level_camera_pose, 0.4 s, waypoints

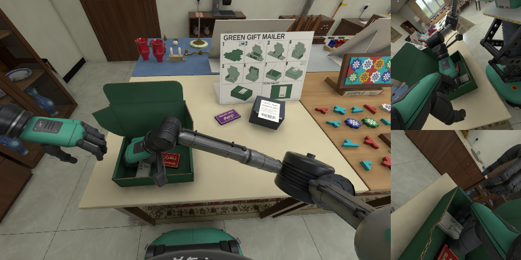R -170 463 230, -2 98 20, -100 -1 -7, 47, tips 15 17 124, 21 79 125, 4 79 126, -13 76 122, -27 78 109. L -292 353 190, 0 100 -1, -98 0 -21, 51, tips 14 -14 124, 21 -80 125, 4 -80 125, -12 -81 122, -27 -82 109. Base. Head -3 43. Camera 1282, 1 77 63, 100 -1 0
R457616307498598520400499493047t500500500i500500500m500500500r500500500l500500500 L427588297500600499402500479051t500500500i500500500m500500500r500500500l500500500 B500500500 E500500

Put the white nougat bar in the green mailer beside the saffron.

R457613308498598520400499493050t500499500i500504500m499501500 L427588298500600499402500479052m500501500 E501500
